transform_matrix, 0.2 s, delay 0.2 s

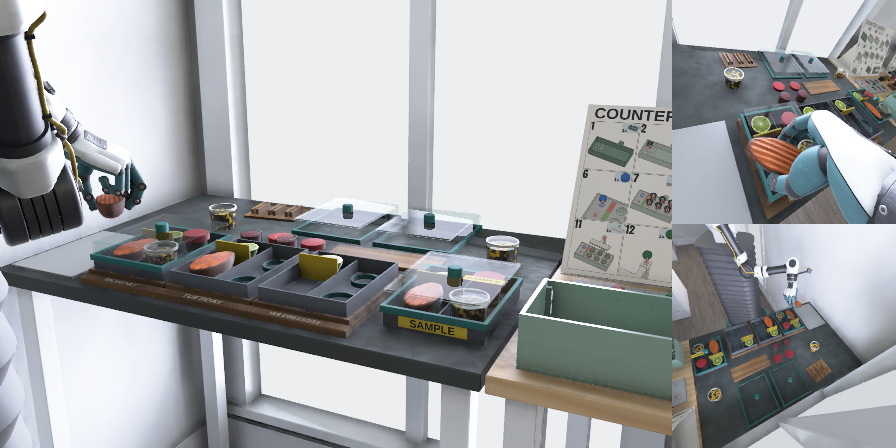R 483 -414 127, 25 -7 -97, -28 -96 0, 41, tips 15 18 125, 24 74 126, 6 74 125, -10 41 64, -22 39 58. Base. Camera -743 -85 439, 81 -51 -28, -54 -84 -2
matrix: 0.927 -0.282 0.248 0.483 -0.272 -0.960 -0.074 -0.414 0.259 0.001 -0.966 0.127; gripper: 0.041; thumb: 0.015 0.018 0.125; index: 0.024 0.074 0.126; middle: 0.006 0.074 0.125; ring: -0.010 0.041 0.064; little: -0.022 0.039 0.058
base: 0.000 0.000 0.000

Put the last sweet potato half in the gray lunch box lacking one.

matrix: 0.927 -0.281 0.248 0.482 -0.272 -0.960 -0.074 -0.415 0.259 0.001 -0.966 0.128; gripper: 0.026; thumb: 0.015 0.021 0.124; index: 0.024 0.073 0.125; middle: 0.006 0.073 0.125; little: -0.021 0.039 0.057
base: 0.001 0.001 -0.130
